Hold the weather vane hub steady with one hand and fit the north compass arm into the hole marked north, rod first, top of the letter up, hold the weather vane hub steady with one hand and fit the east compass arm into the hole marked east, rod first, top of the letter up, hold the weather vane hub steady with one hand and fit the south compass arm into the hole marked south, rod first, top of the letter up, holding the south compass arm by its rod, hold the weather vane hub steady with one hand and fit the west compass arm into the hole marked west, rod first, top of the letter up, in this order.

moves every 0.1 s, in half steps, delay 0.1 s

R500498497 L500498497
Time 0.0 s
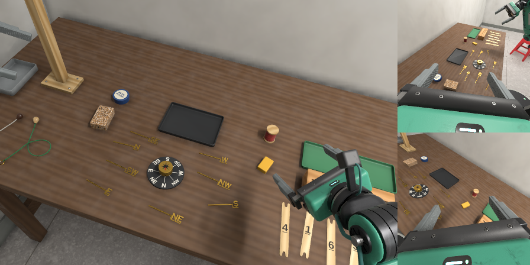C552 R561629333479550584585466541110e590669227 L407617390591540507502512401110e328665332

R500494497 L500494497
R499484498e500486503 L500484497e501486502
R499470498e498472501 L499470498e502470499
R500456497e498460501 L498456497e501458502
R499448496e502454506 L499448496e502452506
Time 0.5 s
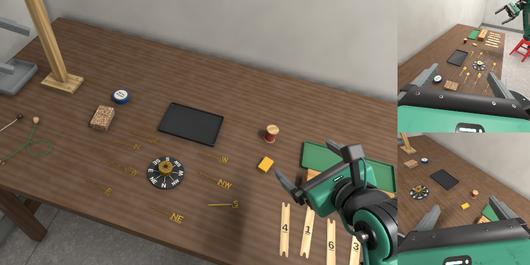C552 R561623333479550584585466541110e590663227 L407611390591540507502512401110e328659332

R500450497e502456506 L500450497e502454506
R500454497e501458504 L502454499e502456503
R499458498e500460503 L499458498e501460502
R499460498e498462501 L498460497e501462502
R500458497e498460501 L500458497e501460502
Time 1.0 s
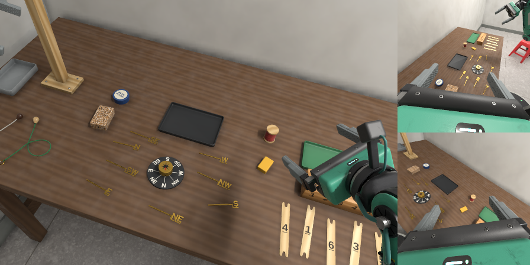C552 R561610333479550584585466541110e590651228 L407598390591540507502512401110e328646333

R500458497e498460501 L500458497e501458502
R500458497e500460503 L500456497e502458503
R499460498e500462503 L500458497e502462503
R499466498e499466498 L499466498e502466499
R500478497e495474494 L499478498e501476494
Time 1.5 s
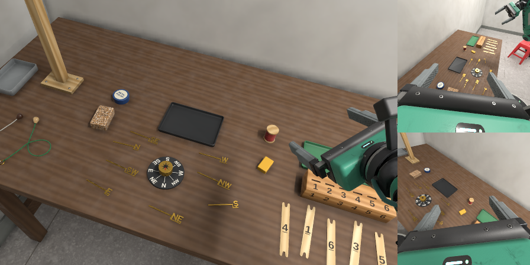C552 R561600334479550584585466541110e590640227 L407587390591540507502512401110e328635332

R500490497
hold
hold
hold
hold
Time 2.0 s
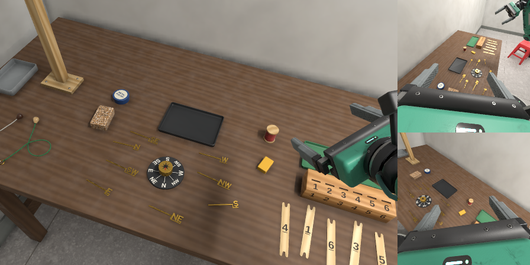C552 R561599334479550584585466541110e590639227 L407587391591540507502512401110e328634332

L514500492494498505500
L532506486488494511500
L549514483482490516500
L563522480477488520500
L570530477476486521500
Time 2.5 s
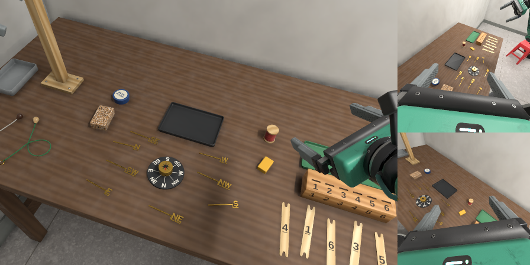C552 R561599333480550584585466541110e590639227 L417590387585552506508499400110e329630335

L572540476476486521460e529492528
L573548474479484521460e537500529
L575554476480484520460
L573560474480484520476
L572562476480482520500
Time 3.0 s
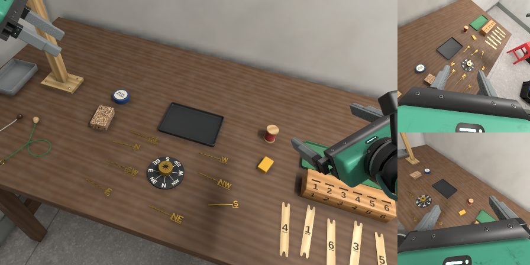C552 R561599334479550584585466541110e590639227 L438605381572569506525482405056e338629343

L572564476482482519500
L569566475483482521500
L567568476485482519500
L566568478485482519500
L563572477485480519500e569526515
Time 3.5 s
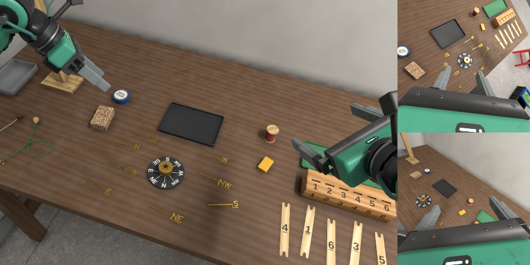C552 R561599333479550584585466541110e590639227 L458624375556583504546473415056e354632349

L561572478487480520500e571526511
L559574478489478521500e570524510
L557574479489478521500
L555576480489476521500
L551574481489476521500
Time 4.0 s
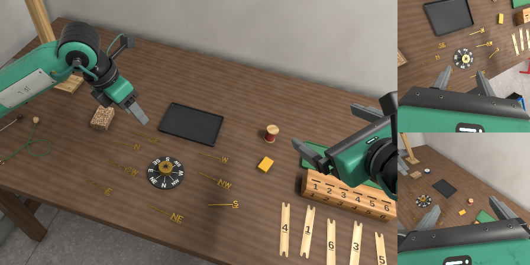C552 R561599333479550584585466541110e590639227 L475646369537593503568475431056e374639351

L547572482489476521500
L541568484491474522500
L536562485493474523500e556496505
L529556488494474522500e550484510
L518548491496474521500e543482510
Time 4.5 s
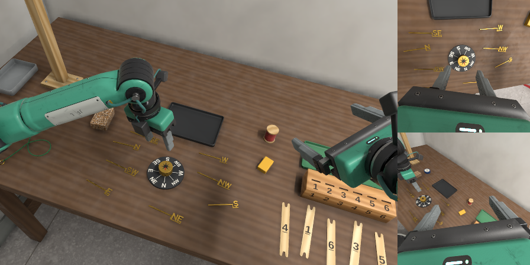C552 R561599333479550584585466541110e590639227 L487665365515599502587488452056e390640352

L511542492496476521500e538480511
L504530495496480518500e530474513
L500518497498484514500e520472513
L497508500e509482508
hold
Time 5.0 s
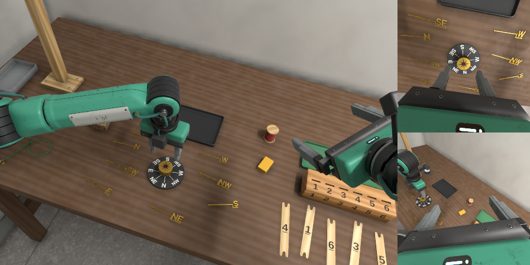C552 R561599333479550584585466541110e590639227 L489673364500600500595500467056e397634355

L496498498500500500500
hold
L499500498
L499512498
L498528497
L497542492
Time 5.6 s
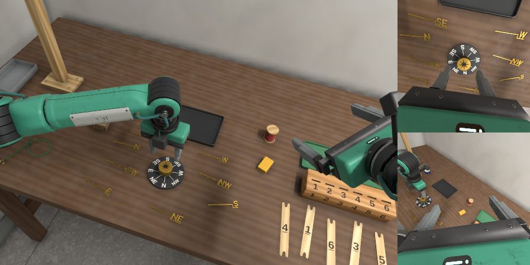C552 R561599333479550584585466541110e590639227 L489675364500600500595500467056e397635354

L497550492500498500500
L496546495
L498536497
L499522498
L499514498
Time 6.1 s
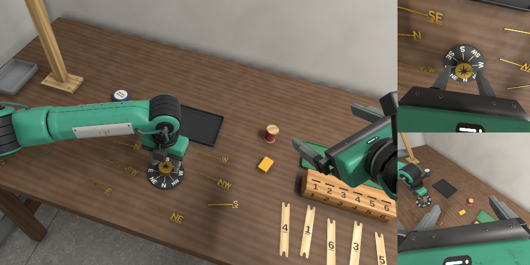C552 R561599333479550584585466541110e590639227 L489687363500600500595500468056e396640352

hold
L496500498
hold
hold
hold
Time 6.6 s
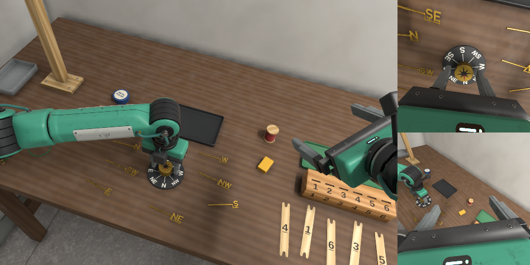C552 R561599333479550584585466541110e590639227 L488688363500600500595500468056e396640351

hold
hold
L496498498
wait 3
L497498500500500500460
L497498500500500500460
L499496498500500500460
L497498500500500500460
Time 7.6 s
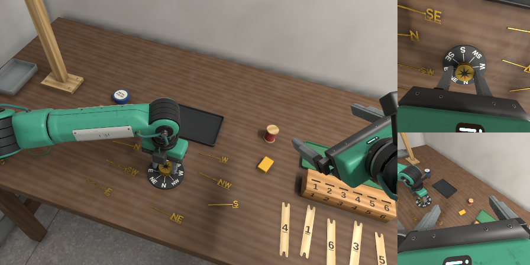C552 R561599333479550584585466541110e590639227 L488688363500600500595500468040e396640351

hold
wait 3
R474500509497496500460 L496484498
R451506522493490498460 L492466499
R430514533490486497460 L483442501502504499500
R416520538488484497460 L472424499500508500500
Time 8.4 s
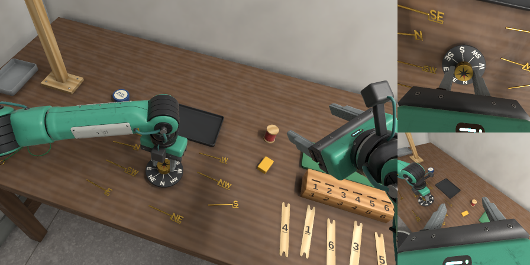C552 R552601338474554580581467548062e589638235 L486682363499600500594501467040e394638353

R412528539488482497474 L462420499500518500500
R415534540489482498500e468514574 L453430498499530498500e457458523
R416540538489484498500e462520569 L448442497499534498500e448448524
R416544538490486497500 L443448498500534500500e446454518
R418546537492486499500 L439450499500536500500e442456514
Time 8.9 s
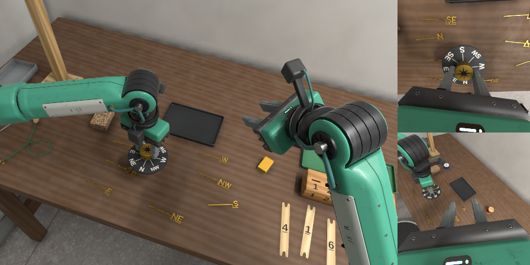C552 R529612351464563568572472564036e581641255 L473666363500600500583500444040e382627358

R422550536492486499500 L436452498500536500500e435444514
R424552535492484499500 L433456498502534499500e433448508
R423552534492484499500 L432460499500534500500e434464500
R425554534492486499500 L433462498500534500500e438472494
R428558534492486499500 L433464498500534500500e437474490
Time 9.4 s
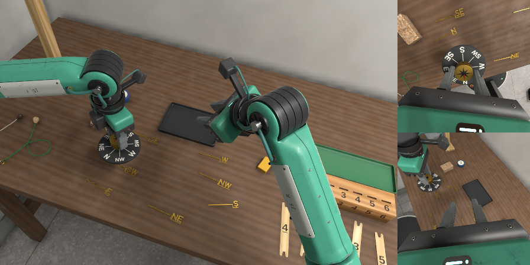C552 R508627362455569557562478576036e570646268 L455656363500600500560500420040e363615360

R430560533493486500500 L435468497500536500500
R430560530493486500500 L439470499500536500500
R432560529493486500500 L443472498500534500500
R433562531493486500500 L448476497500534500500
R436564531493486500500 L453480498500534500500
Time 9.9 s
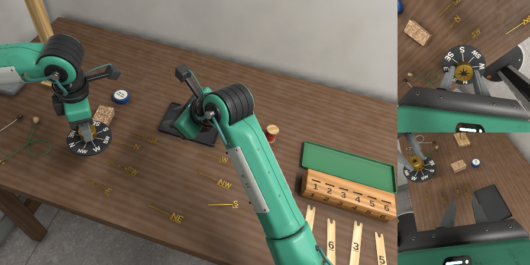C552 R488645372448573544550485585036e557650277 L438649363500600500529500404040e347610355

R437564530491486502500 L460482497500534500500
R438566527491484502500e444510532 L470486497500534500500
R439568526492484499500e441508532 L478488497500532500500
R444570525491482502500 L486490498501526502500
R445570524491482502500 L495492496501524502500
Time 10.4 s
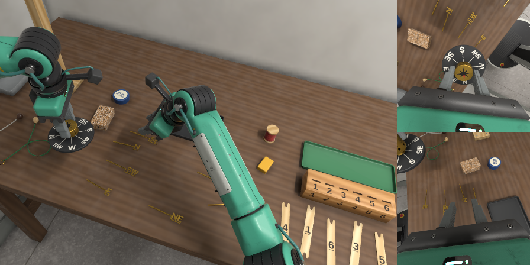C552 R471665381441576528536493593036e542652286 L430647363500600500499500400040e339607352

R450570520491482502500 L500494497500530500500
R456564518491482502500 L500494497500538500500
R468558511494488502500 L500492497500554500500
R480548507 L502492496500570500500
R490534503 L502494496500576500500
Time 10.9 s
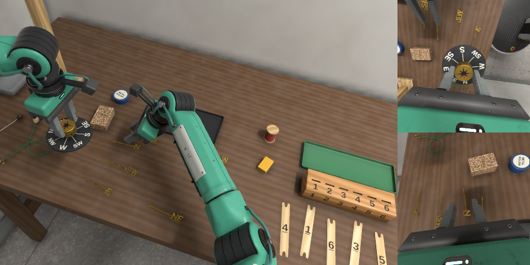C552 R460683387437576515524500597036e530651293 L430647363500600500454500411040e339606352

R496522501 L502494496500576500500
R499510498 L500494497500576500500
L500494497500576500500e502488503
L500492497500576500500
L502492496500576500500
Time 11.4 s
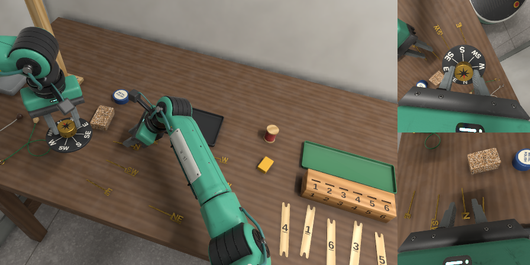C552 R459686387437576515524500597036e529652293 L430647363500600500406500466040e338604352

L502494496500576500500
L503494498500576500500
R500498497 L502492499500576500500
L500492497500576500500
L500494497501578502500
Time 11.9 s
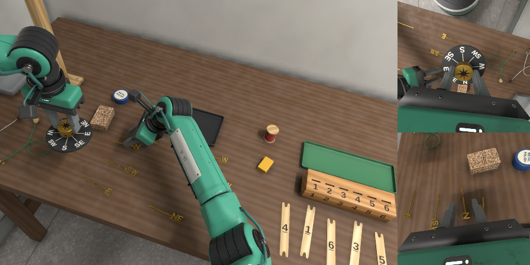C552 R459686387437576515524500597036e529652293 L430647363500600500408500538040e338604352

L502494496501578502500
L502494496500576500500
L500494497500574500500
L500494497500562500500e501492502
L502494496500546500500
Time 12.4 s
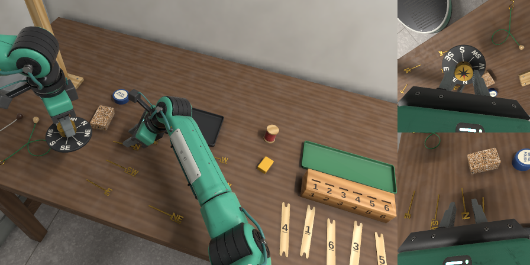C552 R459686387437576515524500597036e529652293 L430647363500600500455500589040e338603352

L500494497501524502500
L500492497
L502492496500500500500
hold
hold
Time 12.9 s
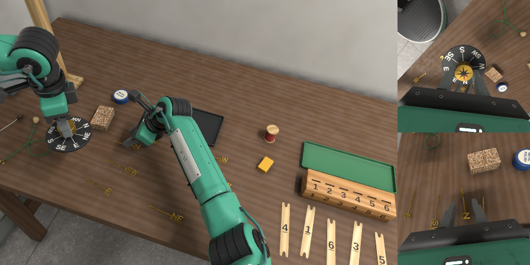C552 R459686387437576515524500597036e529652292 L430647363500600500464500593040e338602352

hold
R502496496
R504494495 L504492495
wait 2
R500498497
hold
R499500496500500500478
R501508494e489506498
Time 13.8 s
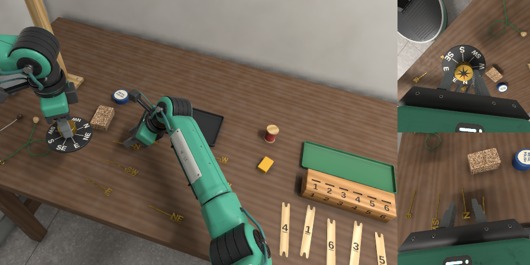C552 R459686387437576515524500597036e529652292 L430647363500600500464500593040e339602352

R501516494
R499524496
R500524497
R502522496
R502516496
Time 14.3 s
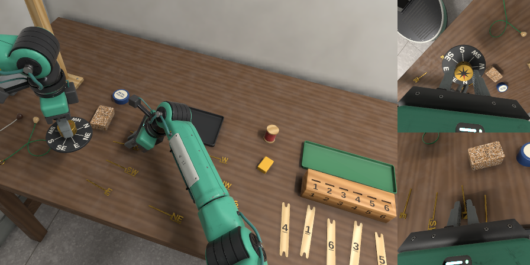C552 R459692386437576515524500597014e527654291 L430647363500600500464500593040e339602352

R500508497
R500504497
hold
hold
R500504497502502499496
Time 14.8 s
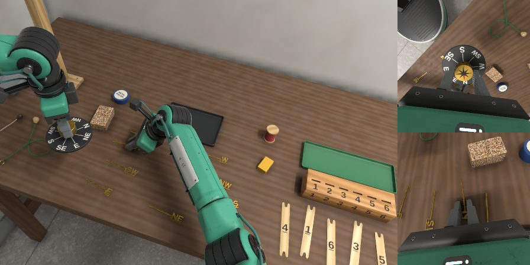C552 R459693386437576516524500597013e527654291 L430647363500600500464500593040e339602352

hold
R500504497500500500500
R500504500500500500497
hold
R502504499500500500497
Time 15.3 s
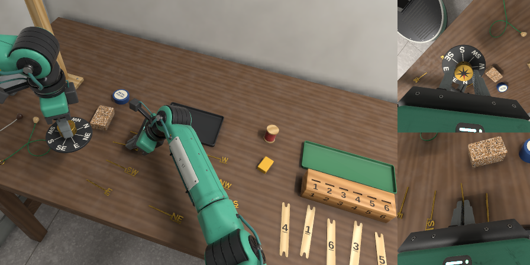C552 R459693386437576516525500597003e527654290 L430647363500600500464500593040e339602352

hold
hold
R502504499502500499506
hold
hold
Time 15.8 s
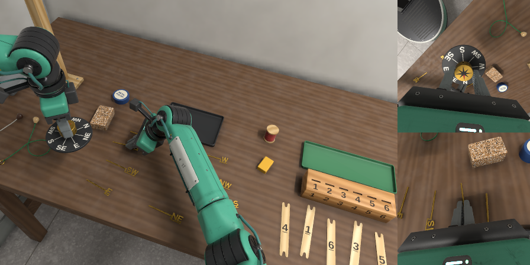C552 R459693386437576516524500597003e527654291 L430647363500600500464500593040e339602352

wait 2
R502492499
R502476499
R502456499508494504500
R502450496515486506500
R502454496520480510500 L502494496
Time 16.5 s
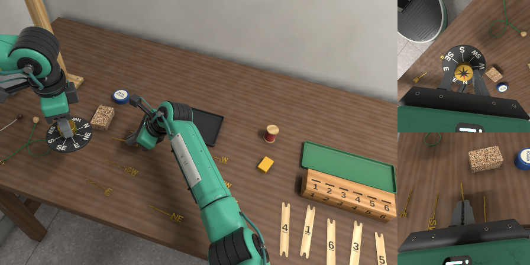C552 R459686386435574517520495598003e530653291 L430647363500600500464500593040e339602352

R500460497524478512500
R500464497525478513500
R500464497527478512500
R500462497528478511500e499506496
R502462496528480511500
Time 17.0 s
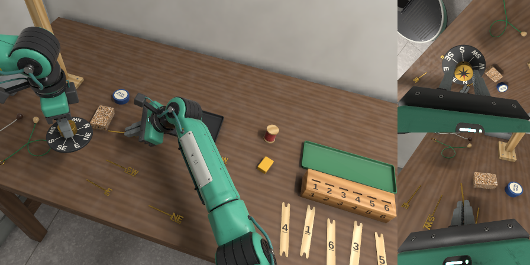C552 R460676386424562520501471596003e532654289 L431647363500600500464500593040e339602352

R501464494527482512500
R501464494528482511500
R499466496530482510500
R499466496530484510500
R498466494531484511500
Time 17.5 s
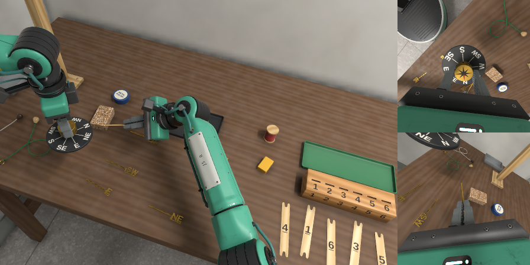C552 R459667386415549522489445583003e533656286 L431647363500600500464500593040e339602352

R498466491531484511500
R497468492531486511500
R496470491531488511500
R496470491533488510500
R494470489533488510500
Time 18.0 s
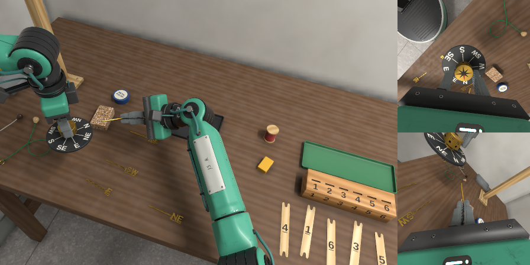C552 R459658384409533523486421560003e532659284 L431647363500600500464500593040e339602352

R492472489533490510500
R492476489533492510500e478516491
R490476487533492510500
R489478486533492510500
R489478486536494511500
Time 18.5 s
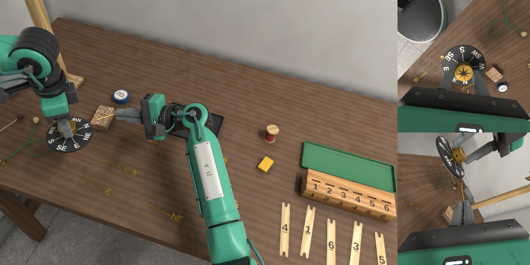C552 R456652382404518523490405530003e528664280 L430647363500600500464500593040e339602352

R485480484536496511500
R480484480530496510500
R477486477526496508500
R479490479516498505500
R484494482
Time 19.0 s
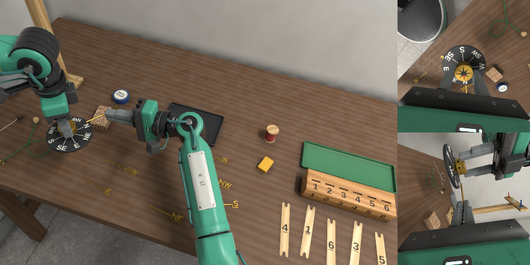C552 R450649377403505523496400504003e523668276 L430647363500600500464500593040e339602352

R492496489
hold
hold
R500496493502500503500
R497496490504502505500
R494496489
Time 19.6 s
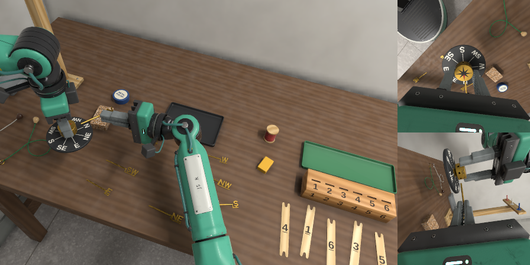C552 R449648376403503524498400503003e522670274 L431647363500600500464500593040e339602352

R493498490
R494498492
R494496492
R495496494
R497498492
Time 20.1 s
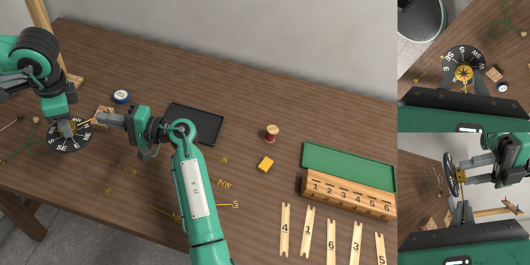C552 R447648374403502524499400503003e521670273 L430647363500600500464500593040e339602352

R497498492
R498498494
R499498496
hold
hold
R495496494
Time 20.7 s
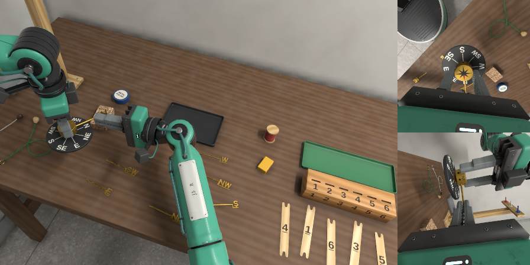C552 R446648374403502524499400503003e521671273 L430647363500600500464500593040e339602352

R492496489
R490496487
R490498487
R490498490
hold
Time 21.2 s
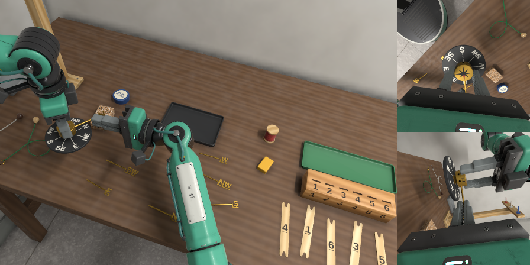C552 R444648372403502525498400503003e520672272 L430647363499600500464500593040e339602352

hold
R498496494
hold
R499496496
R502496499498498501511
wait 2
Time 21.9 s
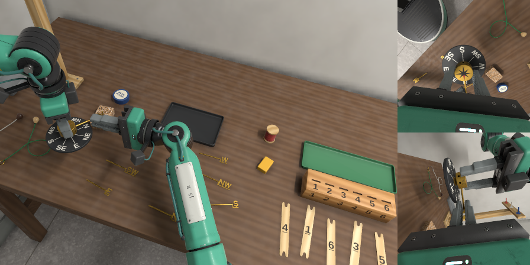C552 R444648372403502524499400504014e520671272 L430647363500600500464500593040e339602352

hold
R504496495
R510496490
R521498484e507506490
R544498485e518504487
R564496489e530500490 L500492497500498500500
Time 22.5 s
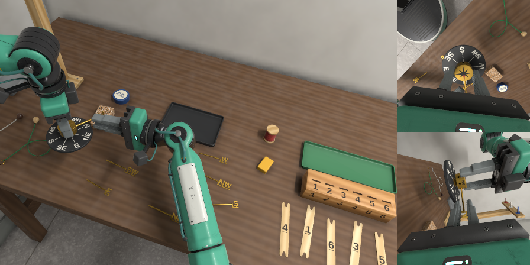C552 R447648370403502524499400504014e523672270 L430647363500600500464500593040e339603352

R570498497496500498500 L500492497500482500500
R564502504488502497500 L500494497500462500500
R544504505479504496500 L500494497500442500500
R522506499471504492500 L500494497500428500500
R511506494467506490500 L502494496501424502500
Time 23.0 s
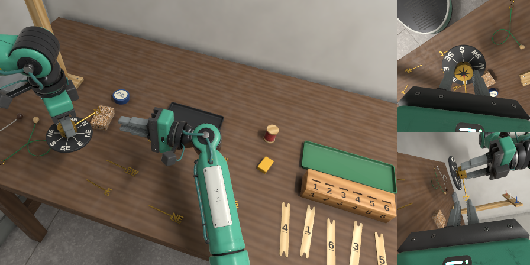C552 R463649371404508525496401516014e533670269 L430647363500600500434500575040e339603352

R508506494467508493500 L502494496501422502500
R506510491467510493500 L502494496502422499500e500500500
R502512489468510491500 L500494497502422499500
R498512487468510491500 L500492497500422500500
R495514484468510491500 L502492496500424500500
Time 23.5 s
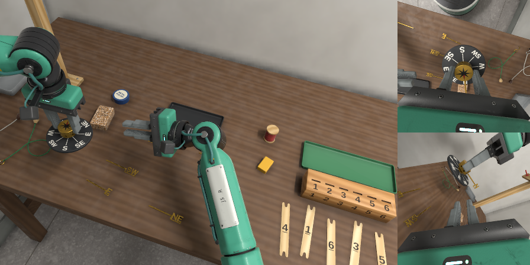C552 R463652369407524528492412547014e539668269 L430647363500600500400500509040e339604352

R494514482470512493500 L502494496500436500500
R491516482470514493500 L500494497500454500500
R488518481470514493500e502500499 L500494497500476500500
R487518480470514493500e499502498 L500494497500492500500
R486520478470516493500e499502498
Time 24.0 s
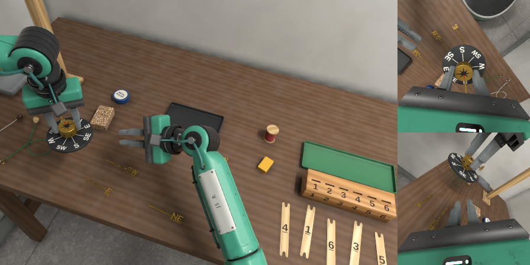C552 R461657365413539529494431572014e541667267 L430647363500600500406500466040e339605352

R486520478471518492500e499502498
R486522478471518492500e494502499
R483524478471518492500
R482522476472520493500
R482524476472520493500
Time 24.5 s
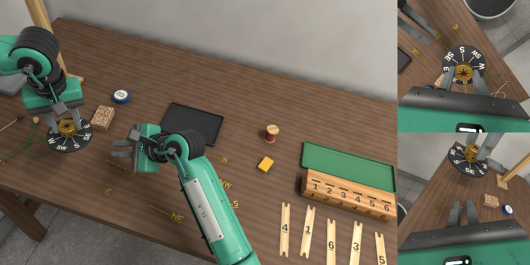C552 R456664360421553531504455589014e540669266 L430647363500600500406500466040e339605352

R483526478472520493500
R481526479474522492522
R483526478475522494500
R484526479475524494500
R485526481477524493500
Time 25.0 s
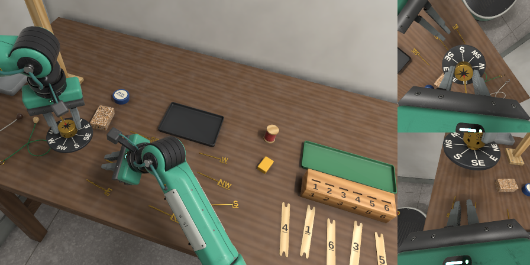C552 R451672354431565530522479595014e535671265 L430647363500600500406500466040e339605352

R487526482477524493500
R489528483477526493500
R488530484480526493500e468514494
R488536484485520494500e470514490
R489540486489512496500e480512487
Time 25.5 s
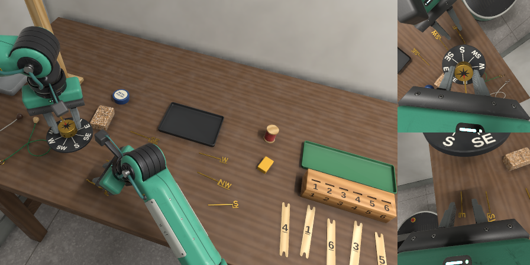C552 R446681350442576530543497590036e527675263 L430647363500600500406500466040e339605352

R494532489
R498522494
R500510497500500500500
R500502497
hold
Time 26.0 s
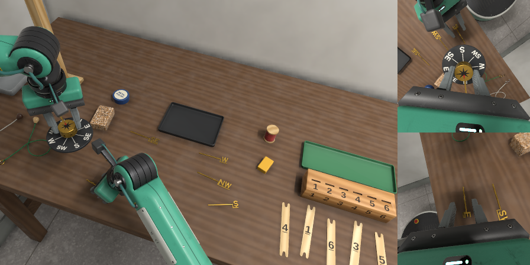C552 R445688349445578529547500589036e526676261 L430647363500600500406500466040e339605352

hold
R503508498500502500496
R503516498
R503522498501502502496
R502524496
